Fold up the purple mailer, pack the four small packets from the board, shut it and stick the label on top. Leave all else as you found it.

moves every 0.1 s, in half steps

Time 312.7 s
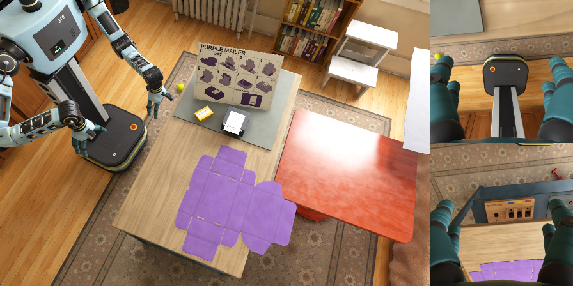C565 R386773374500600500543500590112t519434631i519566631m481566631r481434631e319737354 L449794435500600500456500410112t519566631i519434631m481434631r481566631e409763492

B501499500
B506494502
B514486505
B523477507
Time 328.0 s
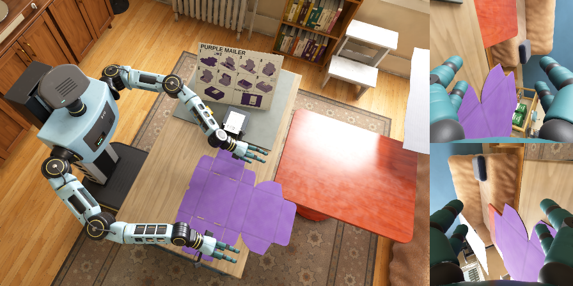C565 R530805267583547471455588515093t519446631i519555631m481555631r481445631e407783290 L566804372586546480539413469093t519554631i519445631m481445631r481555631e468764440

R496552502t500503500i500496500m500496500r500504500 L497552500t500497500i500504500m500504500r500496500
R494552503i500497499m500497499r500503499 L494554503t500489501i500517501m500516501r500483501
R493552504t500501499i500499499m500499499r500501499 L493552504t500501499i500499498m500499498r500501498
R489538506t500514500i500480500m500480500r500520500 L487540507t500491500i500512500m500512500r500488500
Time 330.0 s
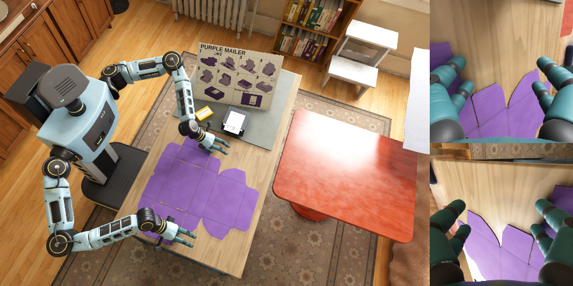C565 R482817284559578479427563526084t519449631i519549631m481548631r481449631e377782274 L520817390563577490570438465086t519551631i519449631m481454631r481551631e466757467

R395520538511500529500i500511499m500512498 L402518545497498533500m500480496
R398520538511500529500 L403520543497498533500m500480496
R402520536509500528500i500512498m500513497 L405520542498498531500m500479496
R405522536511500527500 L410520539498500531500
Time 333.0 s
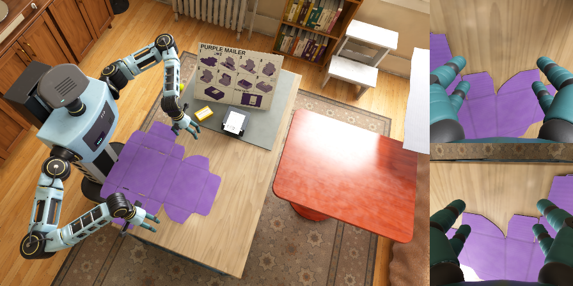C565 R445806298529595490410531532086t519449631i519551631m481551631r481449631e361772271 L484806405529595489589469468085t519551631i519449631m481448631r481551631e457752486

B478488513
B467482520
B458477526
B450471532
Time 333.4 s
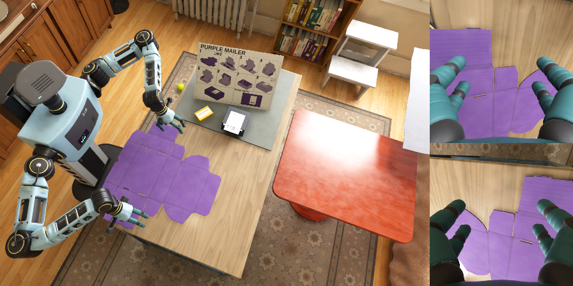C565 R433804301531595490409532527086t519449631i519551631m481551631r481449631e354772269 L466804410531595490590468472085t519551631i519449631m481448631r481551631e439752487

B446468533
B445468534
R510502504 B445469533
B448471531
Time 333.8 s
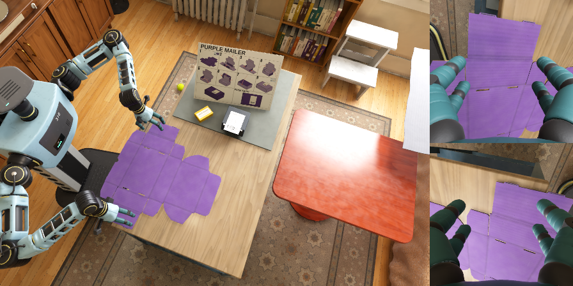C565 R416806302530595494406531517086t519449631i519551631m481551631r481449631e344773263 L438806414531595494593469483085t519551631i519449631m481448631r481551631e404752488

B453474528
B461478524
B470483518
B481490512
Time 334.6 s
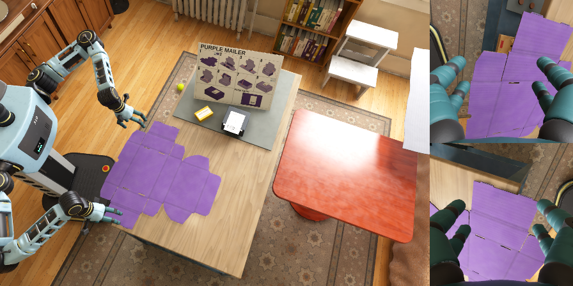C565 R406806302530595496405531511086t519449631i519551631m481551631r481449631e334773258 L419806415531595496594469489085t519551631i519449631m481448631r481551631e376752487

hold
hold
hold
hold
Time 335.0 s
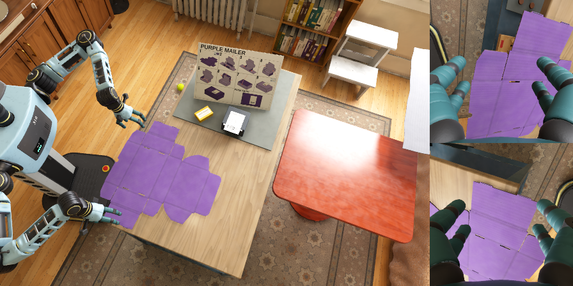C565 R405806302531595496406531511086t519449631i519551631m481551631r481449631e334773258 L418805415531595496594469489085t519551631i519449631m481448631r481551631e375752487

hold
hold
R533514532502504507500 L492510479491516497500
R564524563503510514500 L482516461486534495500
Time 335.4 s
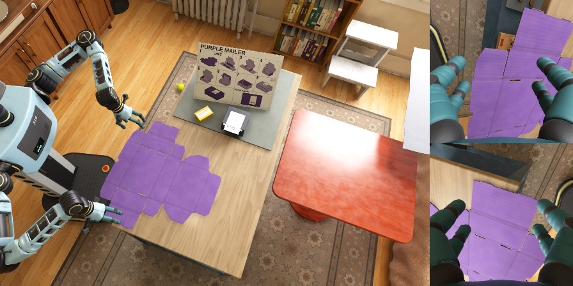C565 R406806303530595496405530511086t519449631i519551631m481551631r481449631e336774258 L418806414531595495594468488085t519551631i519449631m481448631r481551631e375753487

R590532591503514520500 L473522444479546493500
R599534599505516521500 L472522440476552494500
R600534604505516521500 L467520439473554494500
R600536604505516521500 L464520439472554492500
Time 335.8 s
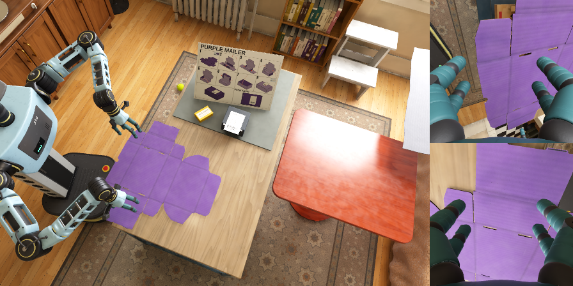C565 R421812319516599498404517520086t519449631i519551631m481551631r481449631e358780271 L413809403531591473585461465085t519551631i519449631m481448631r481551631e374756489

R600536604503516520500 L464520439472554492500
R602536602503516520500 L465522441473554491500
R603536603505516518500 L466522443473554491500
R600536598505516518500 L465522444473554491500e483518517
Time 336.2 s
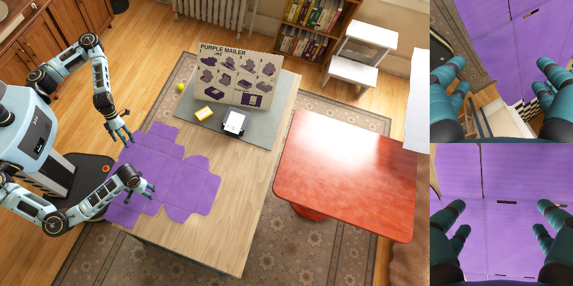C565 R435816333505600499404505528086t519449631i519551631m481551631r481449631e375780291 L407812395525586455572452450085t519551631i519449631m481448631r481551631e373761491

R574540573503512511500 L465522447472554492500
R543544541 L468526450472552492500
R522546515 L482546464473536491500
R513546504 L504562479474516489500
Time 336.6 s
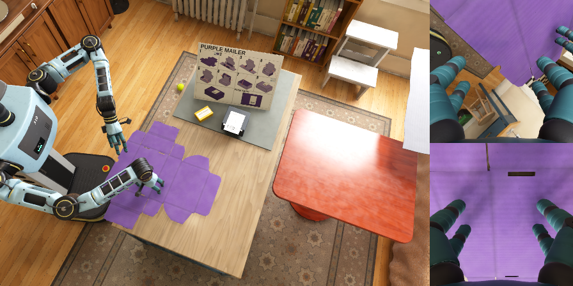C565 R443823343500600500406500533086t519449631i519551631m481551631r481449631e381779306 L401817386514576436553440440085t519551631i519449631m481449631r481551631e373765492

R510534501 L539554482477500489500
L567528478484488490500
L569482477501474496500
R508520500 L556444479517460500500e529456470
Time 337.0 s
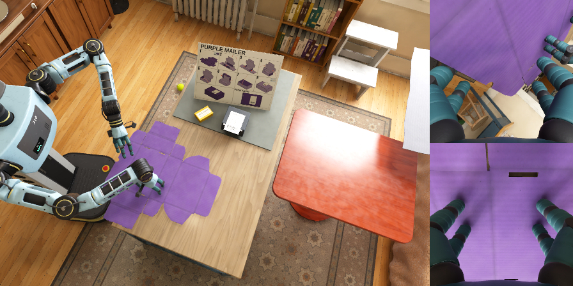C565 R443824343500600500406500533086t519448631i519550631m481551631r481449631e380780306 L408821383520570432553434447089t519551631i519445630m481449631r481551631e374769490

Rt500501499 L552428480525450499500i500504501
R507520498500500500500t500502500i500501501 L556432479528446496500i500509503
Ri500502501 L563440480528446496500i500512503
L569448480530444498500i500515504
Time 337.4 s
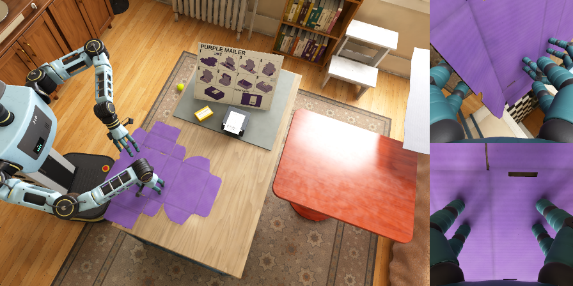C565 R443824343500600500406500533085t519448631i519550631m481550631r481449631e381780307 L417809381538580453568442456093t519551631i519441630m481448631r481551631e381761481

Rt499502501r500501501 L589462477533438501500i500516503
L604478472535436503500i500515502m500502500e549444379
Rt499503500i500503500 L607500469527450504500i500514502e538462390
L597522471i500514501
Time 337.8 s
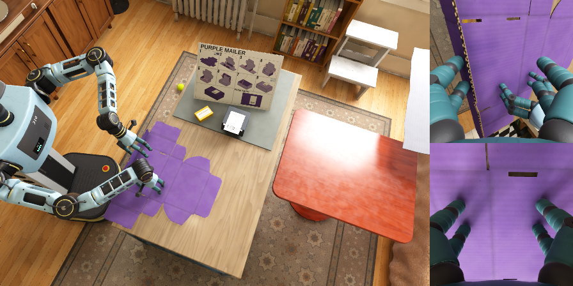C565 R443824343500600500406500534085t518449631i519550631m481551631r481449631e381780307 L432806378546587480581450469087t519551631i519448631m481448631r481551631e390755463

L576536475i500513501m500503500
L556540482
Ri500504500 L536532488m500502501
L520516494i500508501m500502501
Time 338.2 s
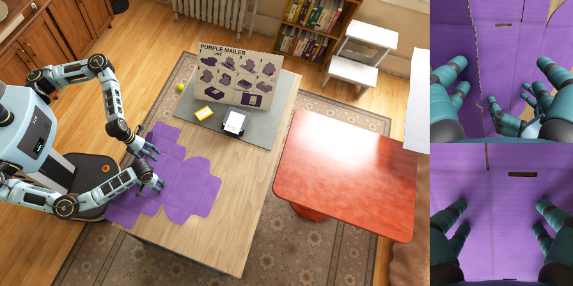C565 R443824343500600500406500534083t518450631i519550631m481551631r481448631e381780307 L439810376546587484582451471084t519551631i519451631m481448631r481551631e392757456

Rt501500500m500501500 L506500503
Rt501499501i500505500 L495484511i500508501
R508520500r500502500 L475472526500500497500
Ri500505500m500501500r500502500 L456470541501500501500i500505501
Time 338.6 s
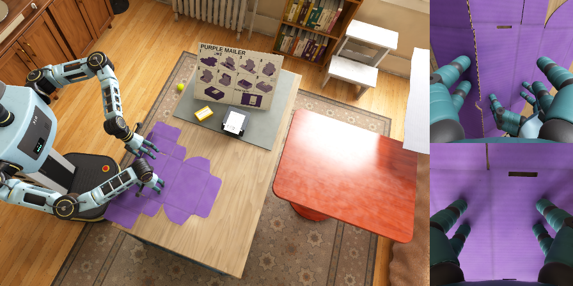C565 R443824343500600500406500534083t519451631i519550631m481551631r481449631e381780307 L437807378547587484582451471080t519551631i519455632m481450631r481551631e392756458

Ri500505500 L451486561502500504500i500502501m500501500
R504518498t500498500r500501500 L454506578503500508500i500500501m500499500
R490504499t500497500r500499500 L460520589504500510500i500499500
R470490499503500500500i500506500r500499500 L466526594504502510500i500498500e451496595
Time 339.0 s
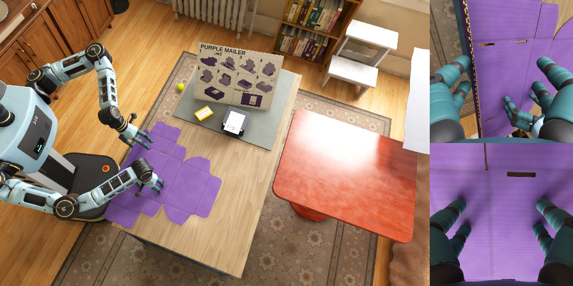C565 R442824343500600499406500533087t519448631i519552631m481551631r481449631e380780306 L429807390544589485584454471080t519551631i519455632m481450632r481551631e388755469

R441484499514500497500 L484530595503500511500i500496499
R418482499525500491500i500501500m500498501r500502500 L503534599505500513500i500495499
R409492499532500489500t500507500i500487501m500488501r500512501 L518536600505500513500i500495499
R418506499532500489500t500501500i500496500m500499500r500500499 L526538594505500513500
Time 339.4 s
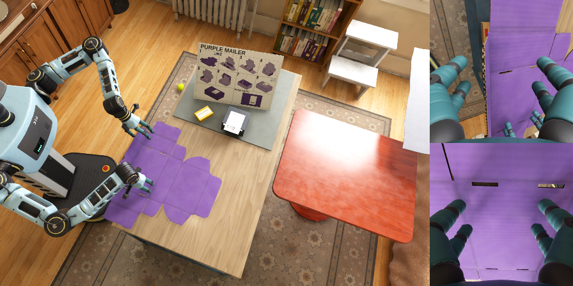C565 R430821343506599512406502534083t519451632i519550632m481547632r481454632e374785292 L429812406538591486586459470084t519551631i519450632m481449632r481551631e381757481

R440520496527500495500t500506500i500491501m500491500r500509501 L523528569504500510500
R463530495520498497500t500497499i500503499m500505499r500494499 L519518538
R483526495 L533512506503500506500
R493524496507500501500 L555512489503500508500
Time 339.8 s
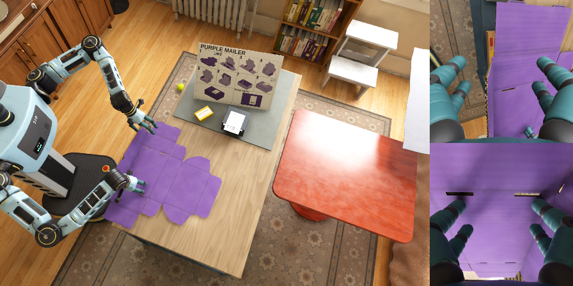C565 R423823343509597522406501533080t518448630i519544631m481549631r481451631e366789283 L432815413535593487588463469085t519551631i519449631m481449632r481551631e378759485

Ri500508500r500497500 L580512468504500510500
Ri500510499m500502500 L592510452505500513500
Rt501501501i500512499 L586508430507500515500e550488410
Ri500513499 L568508411508500518500e550486393
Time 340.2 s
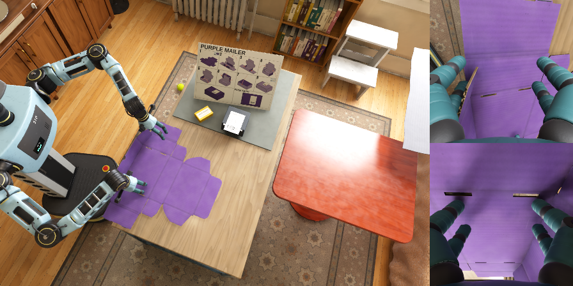C565 R423823343508597522406500534081t518448630i519545631m481551631r481449631e366789283 L443816408528595490590470468085t519551631i519449631m481448631r481551631e387760473

R501522496t501502501i500514499 L535508393509500522500m500501500
Ri500514499 L501512383509498525500
Ri500515499 L463520382511498527500m500502500
L436526387511500527500
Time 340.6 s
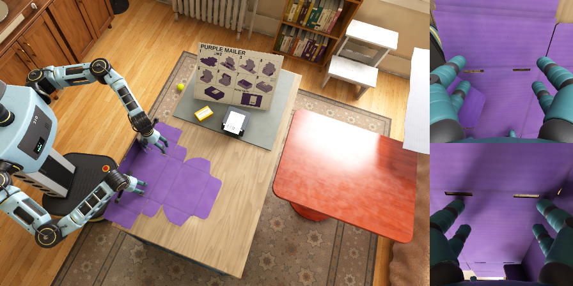C565 R423823343508597522406500533088t518448631i519552631m481551631r481449631e366789283 L444818389513599495593486467085t519551631i519449631m481450631r481551631e394760453

Rt501502501i500511499 L434526393509500525500
L442524395509500522500
R503520497501500501500t501503501i500505500 L458520399506500517500
Ri500504500 L469520405
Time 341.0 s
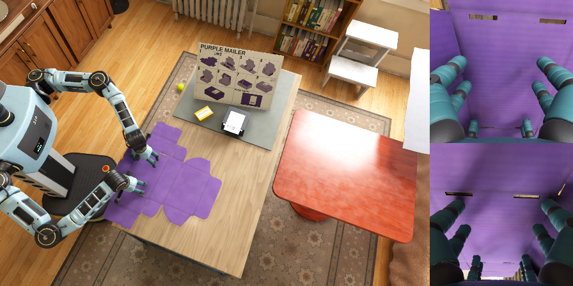C565 R423823343509597522406501533092t518448631i519556631m481551631r481449631e366790283 L434821375502600499594498466085t519551631i519450631m481450631r481551631e395762437

Ri500503500 L484528430m500499500
Ri500501500 L493536458
L501532482m500499500
Rt501503501i500499500 L507520493
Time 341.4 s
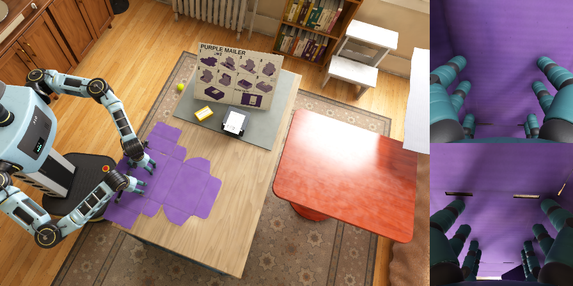C565 R423823343508597522406501533092t518448631i519556631m481551631r481449631e366789283 L431824366500600500594500466085t519551631i519450631m481450631r481551631e394764429

Ri500499500
Ri500498500 Lm500499500
Ri500497501 Li500499500
Ri500496501
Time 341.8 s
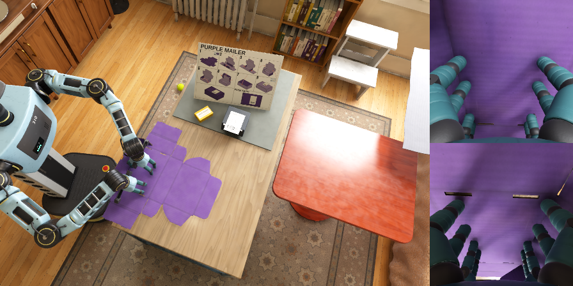C565 R423823343509597522406501533092t518448631i519555630m481551631r481449631e366790283 L431824366500600500594500466085t519551631i519450631m481450631r481551631e394765429

Rt502505501
Ri500495501 Lm500498500r500499500
R507514490i500494501
R515494470508504500500t501506500i500493501 Lt500501500i500498500
R523472447514508497500i500492501
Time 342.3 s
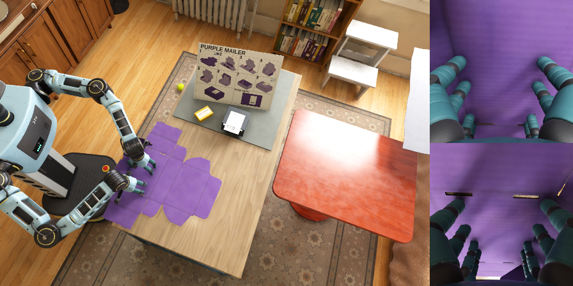C565 R423823343509597522405501533091t519448631i519555630m481551631r481449631e365789282 L431824366500600500594500466085t519551631i519449631m481449631r481551631e394765429

R529452431518508495500i500493501
R534440430517500488500t500498500i500499500 L506518494
R546448431512474470500t499496500i500502500
R556460435506448450500i500503500
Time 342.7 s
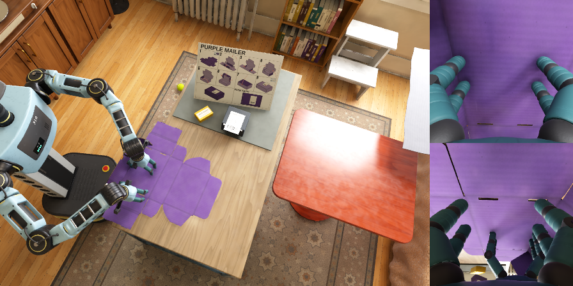C565 R428814331515594531405504532081t519451631i519549631m481551631r481449631e361787276 L432824366500600500594500466086t519550631i519448631m481448631r481550631e394764429

R563470436503430433500 Lr500501500
R562474438501422426500 Lt500502500i500500501
R556472438500420425500
R551472438498420424500
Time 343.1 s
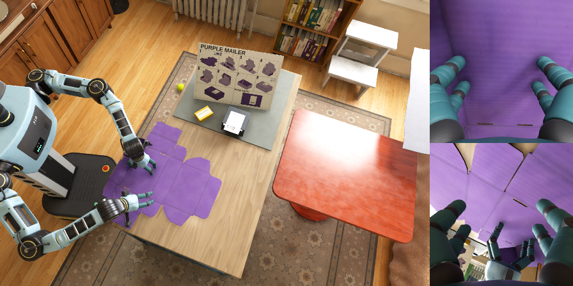C565 R436810323531586541406534499085t518449631i519551631m481551631r481449631e355787271 L432824366500600500594500466086t519551631i519448631m481448631r481551631e394764429

R546474437499420422500
R539476435499420422500 L506518497499500499500m500500501
R535478431499420422500 L503516497496500490500m500500501
R528488433505428425500 L501516499493500485500m500501500
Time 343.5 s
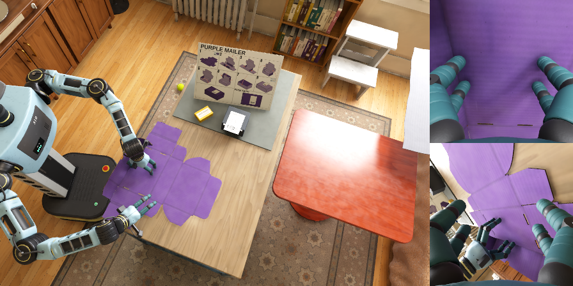C565 R443804312541568561443571459085t518449631i519551631m481551631r481449631e351788269 L432824366501600500594499466087t519551631i519448631m481449631r481551631e394764429

R517512442522452433500 L501514499491500478500i500501500m500501500
R504540452542476444500 L501514499489500476500
R496560455558492453500 L501514499488500475500t499501500
R496564460561500462500 L501514499489500476500i500501500m500501500
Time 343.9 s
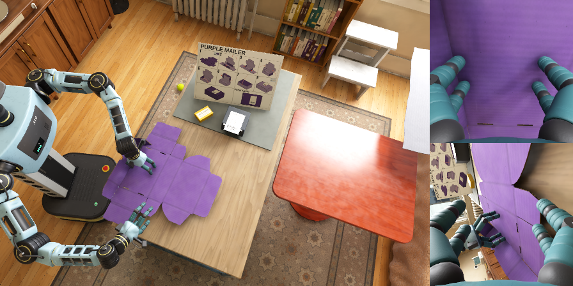C565 R443806305545540580480592465085t518449631i519551631m481551631r481449631e348796270 L431824366514599495593485467088t519552631i519448631m481448631r481551631e395762436

R502554477550500470500 L501514499
R511540503533500482500 Li500502500
R526526536518498490500
R537514563 L506514497t500499500
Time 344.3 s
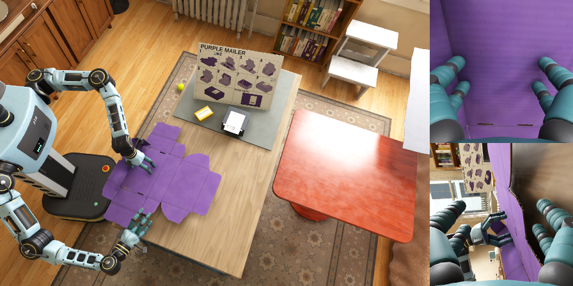C565 R444812304548515586493599487085t518449631i519551631m481551631r481449631e347804275 L431824366521598493592478467088t518552631i519448631m481448631r481551631e395761440

R543510580
R546506585500498500500 Lm500502501
R546506588 Li500503500
R544502578496498493500 L507514496500498503500t501498500i500503501
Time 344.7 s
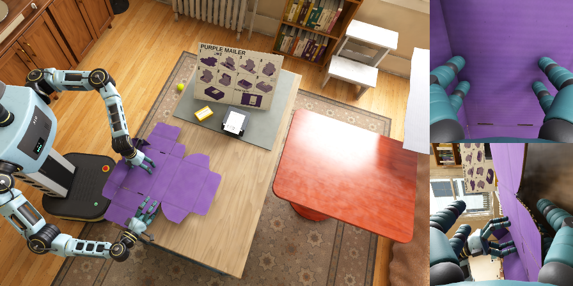C565 R449812316547514587494599488085t518449631i519551631m481551631r481449631e352806280 L431824366520598492592478467088t518552631i519448631m481448631r481551631e395761440

R537492551484496471500 L510518496505498513500
R525482526470492447500 L513520495511498524500
R506474514462488433500 L514522494514500532500
R492472512457488429500m500499500 L514524494511500532500
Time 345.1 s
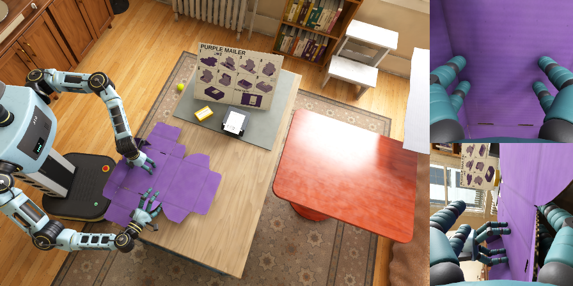C565 R452810325547514587517596475087t518449631i519553631m481554631r481449631e355806283 L431824366511599496594489467086t519552631i519449631m481449631r481552631e394763434

R482472513456486430500m500497500 L510524496508500524500t500498501m500502501
R474476516454486429500t500504500i500499501m500497501r500505500 Lr500499501
R464486521452484429500m500497501 Lt499497501
R455498524447480428500t500504500i500498501 Lt499496501r500498501
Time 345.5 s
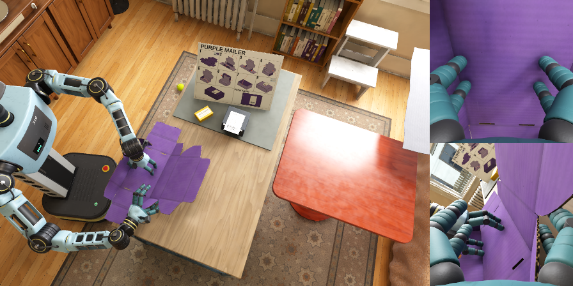C565 R448806327547518587553573456089t518452631i519557631m481557630r481452631e350807280 L432824366502600499595498468086t519553631i519450631m481450631r481553631e394764430

R450510527444478428500t500504500i500498501r500505500 Lr500497501
R454514525447480433500t500501500i500496501m500495501r500502500 Li500500501m500501500
R469514518463486454500t500509500i500481502m500482502r500515500 Lt499495501i500500501
Rt500520498i500463500m500464499r500531495 Li500499500r500496501
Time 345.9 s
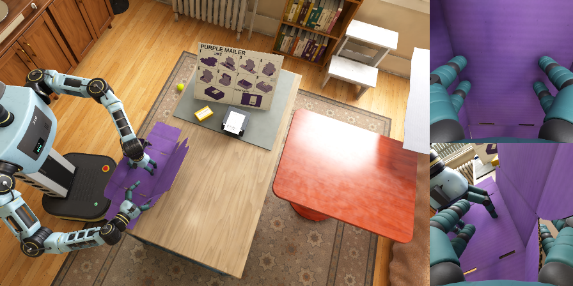C565 R440807331546525585577537448087t518454631i519558631m481555631r481455631e343809277 L432824366502600499595498467086t519552631i519450631m481449631r481553631e394764429

Rt500531494i500447493m500448492r500546487 Lt499495501m500501500
Rt500494500i500506499m500502499r500492500 Lm500501500
R506504503501498501500t500485501i500514499m500508498r500477502 Lt499496501r500497501
Rm500520499r500469505 Li500501500
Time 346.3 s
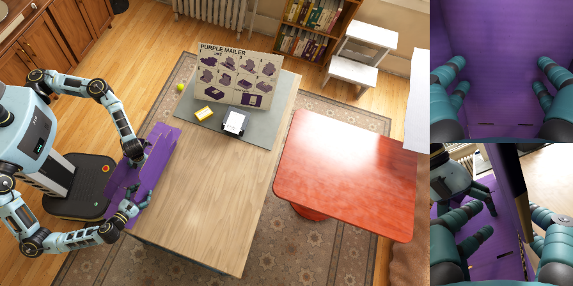C565 R439807332546526585580529448053t518465631i519534632m481538632r481473630e343809277 L432824366501600500594499467086t519551631i519449631m481449631r481552631e394764429

Rm500510498
hold
R504510498493498493500i500501500 Lr500496501
R501518501482492478500m500499500
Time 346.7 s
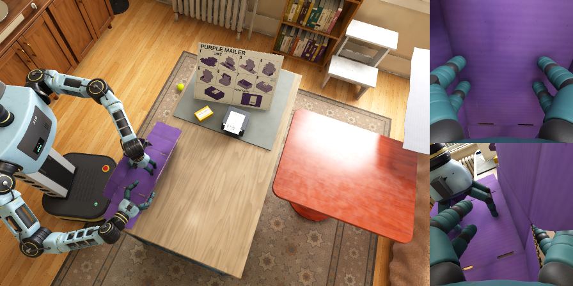C565 R438807332545526585581528449070t518458631i519544631m481548630r481458631e343809277 L432824366500600500594500467086t518551631i519449631m481449631r481552631e394764429

R499524504472486465500m500498501
R496528507468484458500m500496501 Li500500501
R493530510465482456500i500498500m500496501
R492530512463482454500i500497500 Lm500502501
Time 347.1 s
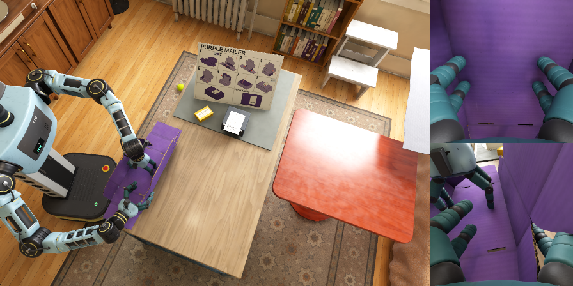C565 R437810332545530584588503453072t518458631i519546631m481545631r481457631e342810277 L432824366501600500594499467086t518551631i519449631m481449631r481552631e394764429

R493534513469486463500
R495542511480490478500i500496500
R497550509i500495500
R502554504i500495501m500499500 Lr500495501
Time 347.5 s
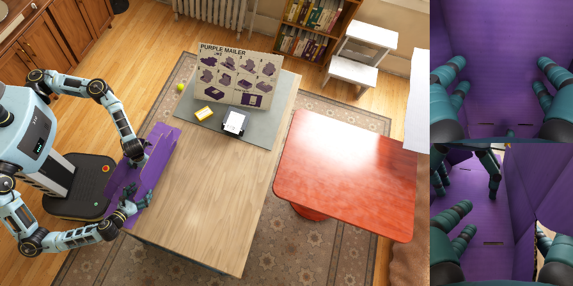C565 R435816334545533583590482459071t518458631i519545631m481544631r481457631e340811277 L432824366500600500594500467086t518551631i519449631m481449631r481552631e394764429

R504546501
Ri500494501
hold
Ri500493500 Lt500496500r500495500
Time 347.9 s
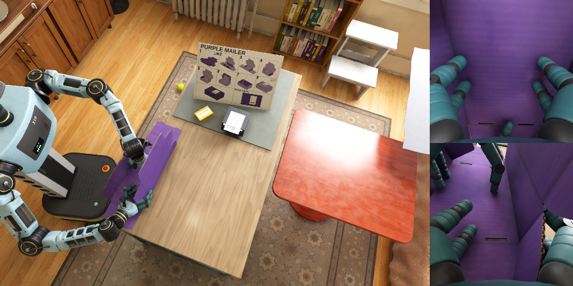C565 R435819334544533583590482460072t518458631i519546631m481543631r481458631e339812278 L431824366500600500594500467085t518551631i519450631m481450631r481551631e394765428

Ri500493500m500499500 L507522498500500500500
Ri500492500r500498500
hold
Rr500497500 Lt501497500
Ri500492500 L510514498i500498500
Rr500497501 L517480497500504500500t501498500
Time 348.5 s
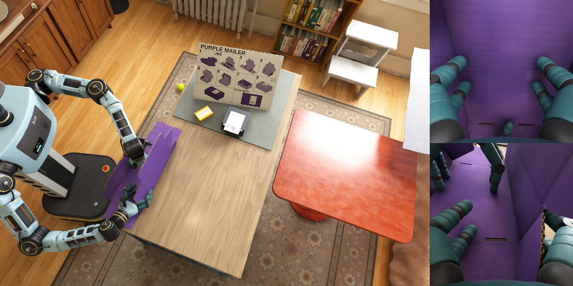C565 R435819334544533584590483459071t518458631i519545631m481543631r481458631e340812278 L431824366500600500594500467084t518550631i519450631m481450631r481550631e394765428

Ri500491500r500496501 L526440502500508500500t500499501m500500501
L535392522t500501501m500499500r500499501
L541372553497504500500t500502500i500500499r500503500
Rm500501500 L556392600489502503500t500502500
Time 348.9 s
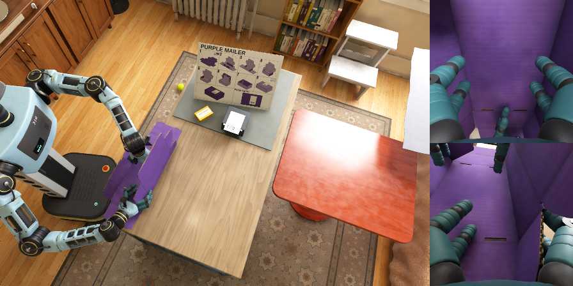C565 R435819334544533584590484460069t518458631i519543631m481543631r481458631e340812278 L435811369500600500593500464085t519549632i519448631m481449632r481548632e393759429

L570430638480500509500i500501500
L572470645472500512500t500501500
L566496634466500515500
Rr500496500 L560512620464500515500
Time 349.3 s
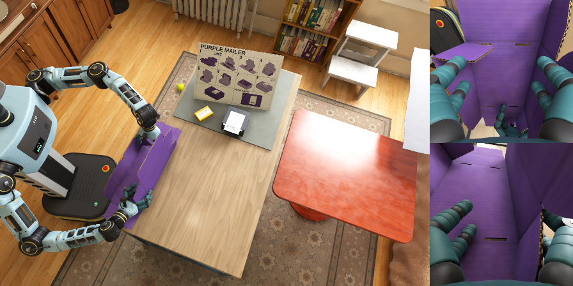C565 R435819334544533584590484460069t518458631i519543631m481543631r481458631e339812278 L444802390495599486593500463085t519551631i519449631m481449632r481550631e394757447

L562520612462496514500
Rr500495500 L578538601455484504500
L590554583450470494500
R504520501 L594564540463462487500r500501500
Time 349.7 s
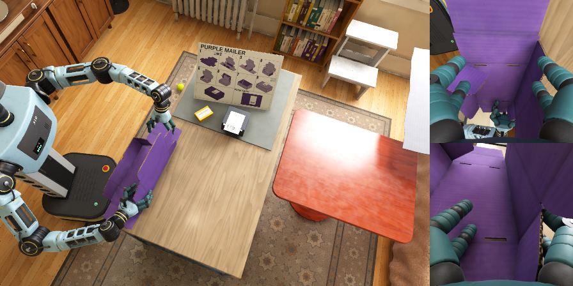C565 R435819334544533584590484460069t518458631i519543631m481543631r481458631e339812278 L454806406493593463595495470085t519551631i519449631m481449632r481550631e393764457

L586566496480466489500
L558562459493484499500
L524554446500504508500
L482536469507526515500
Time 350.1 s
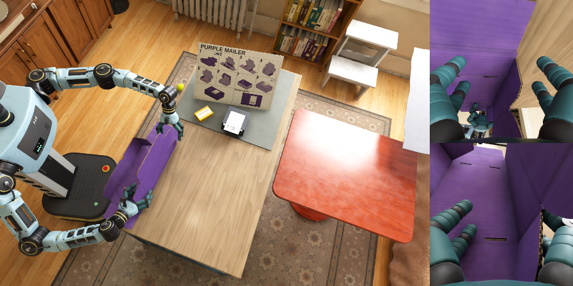C565 R435819334544533584590484460069t518458631i519543631m481543631r481458631e339812278 L462815405501589454598490483085t519551631i519449631m481449631r481551631e394769451

Rr500494500 L450520494517540514500
L429508493531534505500
Ri500493500e476500488 L419506470544520495500e486456575
L422512428553508487500
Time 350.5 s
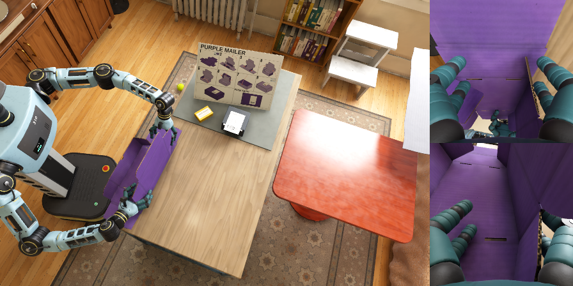C565 R435819334544533584590484460068t518458631i519542631m481543631r481458631e339812278 L453817402489593464594498466085t519551631i519449631m481449631r481553631e394768454

Ri500494501r500494501 L434520396555504483500r500497500
Ri500495501r500493501 L460522374549502483500
L480510370538502486500
L488474403r500498500
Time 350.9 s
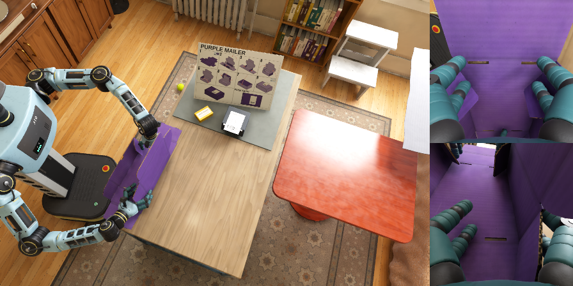C565 R435819334544533584590484460069t518458631i519543632m481543631r481458632e339812278 L442820385498600495593500464085t519551631i519449631m481449631r481550631e395763442

Ri500494500r500493500 L489438445
L496404490504500498500m500500499
L506396517r500501500
L510422521
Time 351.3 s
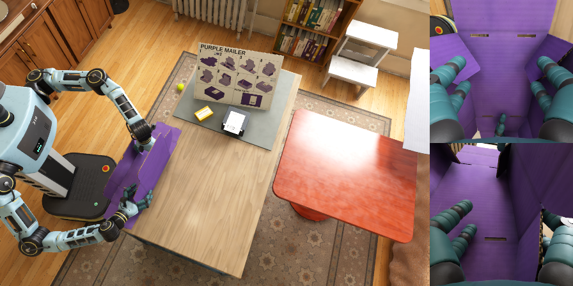C565 R435819334544533584590484460069t518458631i519543632m481543631r481458632e340812278 L440807380500600500593500464085t519551631i519449631m481450631r481549631e394757437

Ri500494499r500493499 Lm500499500r500502500
L510486504
Rm500499500r500492499
hold
